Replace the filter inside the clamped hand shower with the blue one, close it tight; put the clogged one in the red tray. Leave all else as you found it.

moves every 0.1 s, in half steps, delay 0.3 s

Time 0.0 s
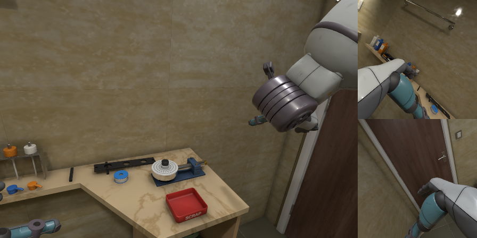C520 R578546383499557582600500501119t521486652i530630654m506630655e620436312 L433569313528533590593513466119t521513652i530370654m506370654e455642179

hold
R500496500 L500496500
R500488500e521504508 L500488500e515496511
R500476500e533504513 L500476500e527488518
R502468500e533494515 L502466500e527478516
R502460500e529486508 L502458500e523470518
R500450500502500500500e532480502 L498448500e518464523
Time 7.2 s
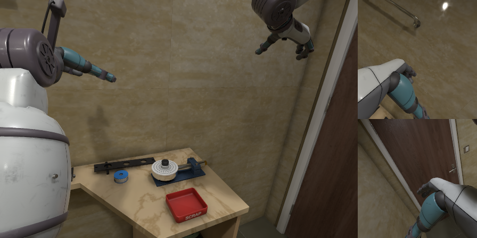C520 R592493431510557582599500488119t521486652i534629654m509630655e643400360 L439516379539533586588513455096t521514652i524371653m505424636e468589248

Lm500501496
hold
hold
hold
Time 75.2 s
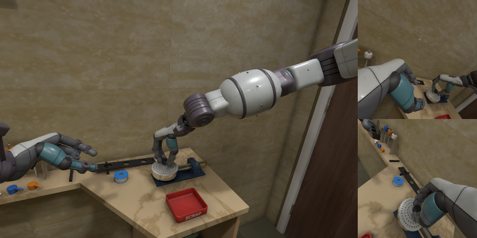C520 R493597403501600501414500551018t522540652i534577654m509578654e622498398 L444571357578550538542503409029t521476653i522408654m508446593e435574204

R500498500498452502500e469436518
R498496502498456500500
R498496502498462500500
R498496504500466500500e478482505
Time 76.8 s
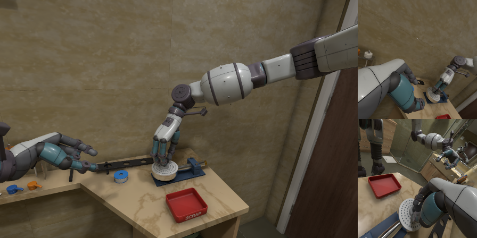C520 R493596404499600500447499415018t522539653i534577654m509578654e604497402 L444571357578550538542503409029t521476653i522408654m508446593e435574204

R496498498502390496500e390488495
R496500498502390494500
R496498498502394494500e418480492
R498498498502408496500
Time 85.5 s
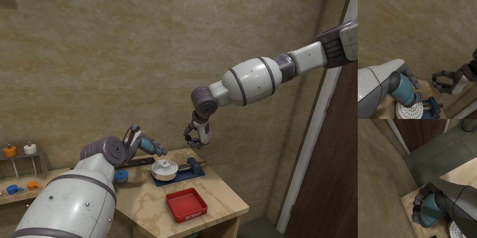C520 R517590442448558563564575484018t522539653i533577654m509578654e621486400 L488587403577550539543503410000t522455652i524429653m509446590e458586245

L506532504i499490500
L506534504
L506534502
L506532502
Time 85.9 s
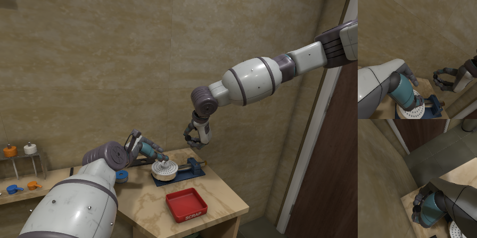C520 R517590442448558563564575484018t522539653i533577654m509578654e621486400 L488593403577550539543503410025t521474653i522410655m509446593e459586245

L504530502
L504528502
L504526502
L504520502
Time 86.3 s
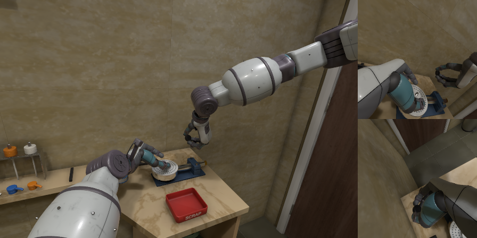C520 R517590442449558563564575484018t522539653i533577654m509578654e621486400 L490600404577550539543503410029t521476653i522408655m509446593e460587245

L502518500500502500500t497501500
Lt494501500
Li499500500
Lt492501500
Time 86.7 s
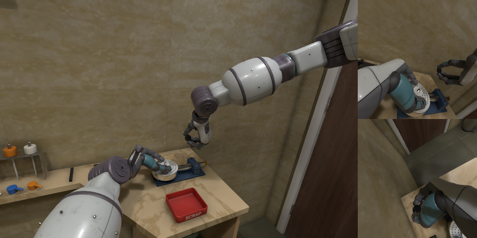C520 R517590442448558563564575484018t522539653i533577654m509578654e621486400 L490603404578550539543504410028t526476653i522408655m509446593e460587245

Lt493500500i499501500
Lt494496500i499504500
Lt495493500i500508500
Lt495489500i500511500
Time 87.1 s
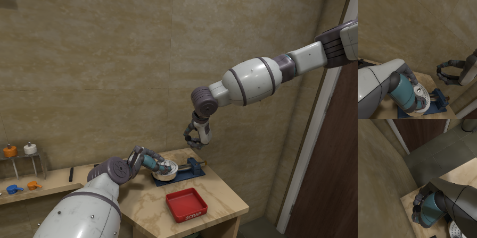C520 R517590442449558563564575484018t522539653i533577654m509578654e621486400 L490603404578549539542504410028t526475653i523408655m509446593e460587245

Lt495489500i501512500
Lt495489500i501512500
Lt495499499i500503499
Lt495496498i500504498m500500497
Lt495493497i500508497m500501496
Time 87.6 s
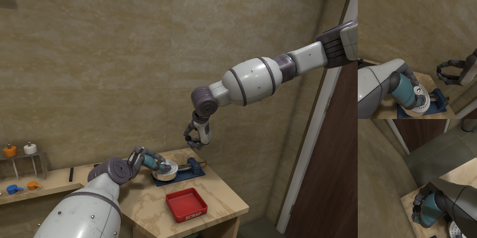C520 R517590442449558563564575484018t522539653i533577654m509578654e621486400 L490603404578549539542504409017t527468654i524416655m509446593e460587245

hold
L500510500t495490498i500510498m500500496
L500502500i500509498m500500496
L500492500
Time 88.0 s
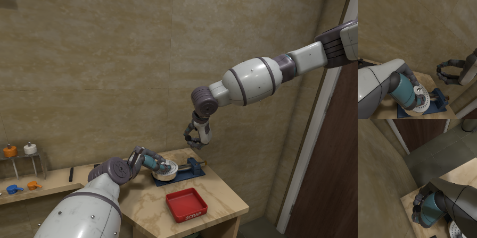C520 R517590442449558563564575484018t522539653i533577654m509578654e621486400 L490604404578549538542504409015t527467653i524418654m509447589e460587245

L500484500t496490498i501510498m500500496
L500476500
L498472500t501490498m500500496
L498472500
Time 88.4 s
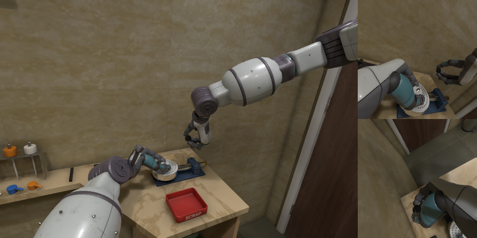C520 R517590442449558563564575484018t522539653i533577654m509578654e621486400 L491603404578550538542503409014t524467653i523418654m509446586e460587245

L498472500i501509498m500499497
L498470500
L498460496t501491498i501507498m500499498
L493454488t501495499i500504499m500499498
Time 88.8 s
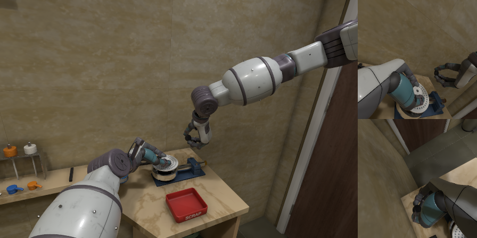C520 R517590442448558563564575484018t522539653i533577654m509578654e621486400 L490597404578550538542503409014t523467653i523419655m509446581e460587245

L483464473t500496499i500503499m500499500
L470484457t501495499i500505499m500500502
L457502440t502494499i501506499m500500502
L449512430t500496499i500504499
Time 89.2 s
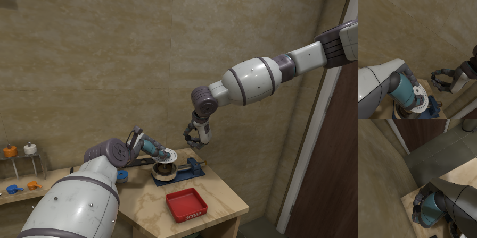C520 R517590442448558563564575484018t522539653i533577654m509578654e621486400 L489588403578550538542504410015t524467653i523418655m509445579e458586245

L446520427t500495499i500505499m500500501
L448526428t501494499i501506499
L457544440t502493499i501507499m500500499
L468562456t501494499i501506499
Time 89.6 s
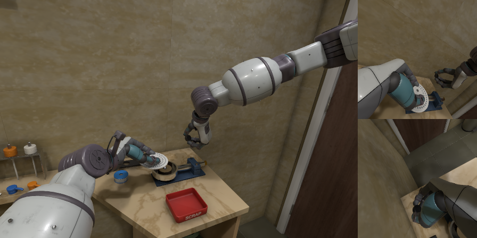C520 R517590442448558563564575484018t522539653i533577654m509578654e621486400 L480588389577550539543504410015t524467653i523417655m509445581e452585234

L481578473t500496499i501505499
Rt501514496i499495499m500492497 L492582490i500504499m500500501
L498572498t500495499i500505499
L500554500t501494499i501506499
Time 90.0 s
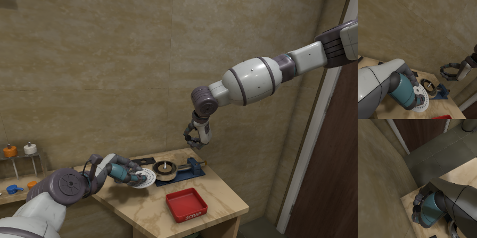C520 R517590442448558563564575484018t522539653i533577654m509578654e621486400 L471599377578550538542504410015t525466653i523417655m509445580e447583220

L500538500t501493498i501507498m500500499
L502528500t501494499
L500516500t499496499i500504499
Li500504499m500500501
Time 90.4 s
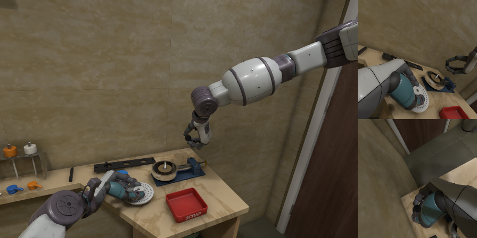C520 R517590442449558563564575484018t522539653i533577654m509578654e621486400 L470612377578550538542504409015t525467653i523417655m509445581e449584218

Lt498494499i500505499
Lt498493499i500506499m500499500
Lt498494499m500500499
Lt499498500i500502500
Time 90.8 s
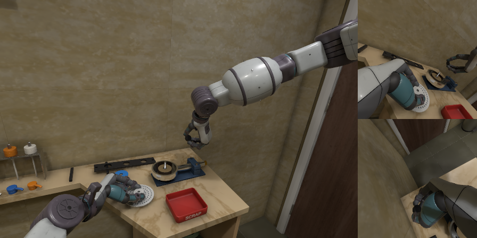C520 R517590442449558563564575484018t522539653i533577654m509578654e621486400 L470614377578549538542504409015t526467653i523418654m509445580e450584219

L500506498t500501500i500499500m500501500
L500504500
L500502500t500501500i500499500
L502494500t499502500i499498500
L502484500t499503500i499497500
L500470500500500504500t498507500i498493500m500500503
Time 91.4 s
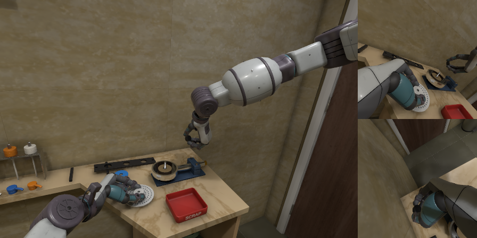C520 R517590442449558563564575484018t522539653i533577654m509578654e621486400 L470614377578549538542504409016t527468653i524417655m509445580e450584218

L500458500498502508500t497509500i499491500m500500507
L502448500497510516500t496507500m500500507
L504442504495514526500m500500507
L504442506496516532500m500500506
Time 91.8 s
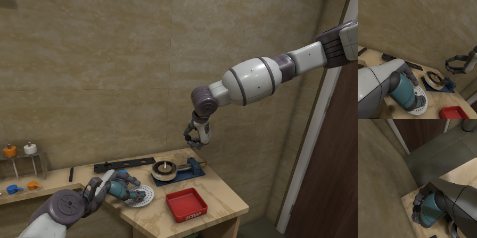C520 R517590442448558563564575484018t522539653i533577654m509578654e621486400 L471610377577551538542504409023t526472653i522412655m509445582e449584218

L506444506494518532500t499501500
L510444510494518532500
L515444517496516532500m500500501
L523454527496516532500
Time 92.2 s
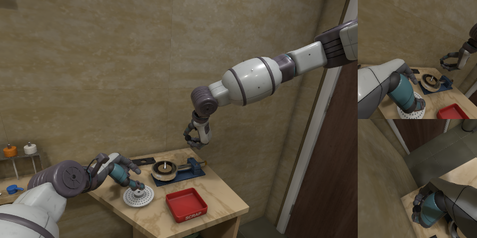C520 R517590442449558563564575484018t522539653i533577654m509578654e621486400 L471597377567569527530509405031t522478653i522406655m509445591e439579224

L528464535494516532500
L534478540494518532500
L536488544494518532500
L538498544496516532500
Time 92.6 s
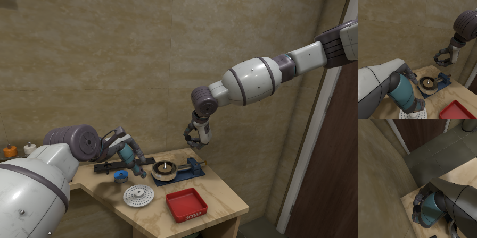C520 R517590442449558563564575484018t522539653i533577654m509578654e621486400 L475588382551584517516510402032t522478653i522406655m509445592e433574237

L538502544496516532500
L538508544496516532500
L538508546496516532500
L538512544494516532500
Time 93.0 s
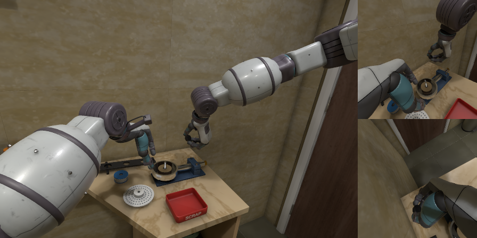C520 R517590442449558563564575484018t522539653i533577654m509578654e621486400 L481587390534594509503509400032t522478653i522406655m509445592e432570251

L538510542496516532500
L534508538497512524500
L528508531499508516500
L513504517498504508500
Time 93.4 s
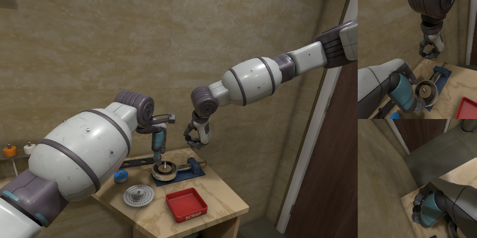C520 R517590442449558563564575484018t522539653i533577654m509578654e621486400 L488589400511599502489503401032t522478653i522406655m509445592e435566268

hold
hold
L500500498
L502502500
